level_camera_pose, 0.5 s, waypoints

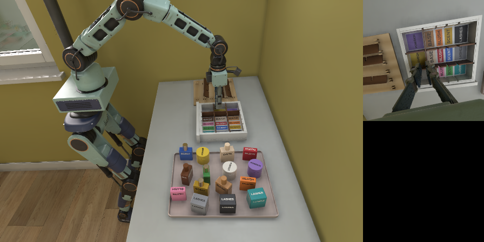R 105 684 901, 1 100 0, 7 0 -100, 14. Base. Camera 1589, -6 65 76, 100 10 0
R526671475501600500507500400014 B500500500

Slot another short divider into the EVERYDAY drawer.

R516672491501600500567499426025
